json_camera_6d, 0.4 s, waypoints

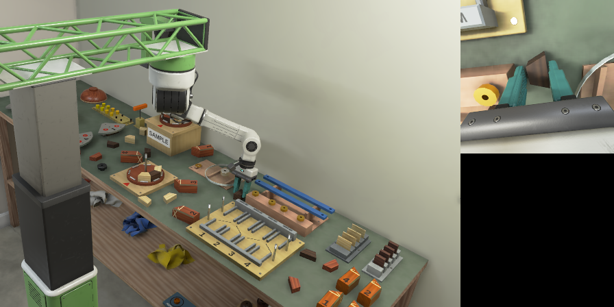R 43 162 2010, -18 91 37, -79 -36 50, 37. Base. Camera 1126, 10 -87 -48
{"arm": {"position": [0.043, 0.162, 2.010], "rotation": [-0.585, 0.203, -0.785, -0.790, -0.361, 0.495], "gripper": 0.037}, "base": [0.000, 0.000, 0.000]}

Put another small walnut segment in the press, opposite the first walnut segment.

{"arm": {"position": [0.043, 0.165, 2.011], "rotation": [-0.585, 0.204, -0.785, -0.790, -0.361, 0.495], "gripper": 0.013}, "base": [0.000, 0.000, 0.000]}
